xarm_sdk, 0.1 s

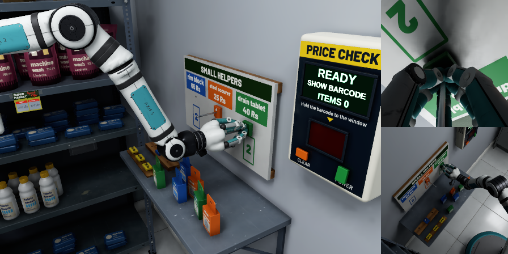R 796 -318 251, 98 -17 0, 0 2 100, 0, tips 0 -8 145, 7 -2 146, 3 5 146, -5 5 146, -8 -3 147. Base. Camera 119 -956 663, 54 74 -40, 80 -60 -3
arm.set_servo_cartesian([796.3, -317.5, 251.4, 89.9, 1.1, 80.0])
arm.set_gripper_position(0)
arm.move_thumb(0.0, -8.4, 145.5)
arm.move_index(6.7, -2.2, 146.3)
arm.move_middle(3.4, 5.5, 145.9)
arm.move_ring(-5.1, 5.3, 146.4)
arm.move_little(-8.2, -2.8, 146.7)
base.move(0.0, 0.0, 0.0)

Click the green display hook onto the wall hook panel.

arm.set_servo_cartesian([801.2, -319.0, 251.5, 89.9, 1.1, 80.0])
arm.set_gripper_position(148)
arm.move_thumb(1.0, 17.4, 124.8)
arm.move_index(-25.2, 4.7, 118.3)
arm.move_middle(-14.6, -15.5, 123.9)
arm.move_ring(13.1, -22.8, 116.6)
arm.move_little(28.8, 1.2, 113.7)
base.move(0.1, 0.0, 0.0)
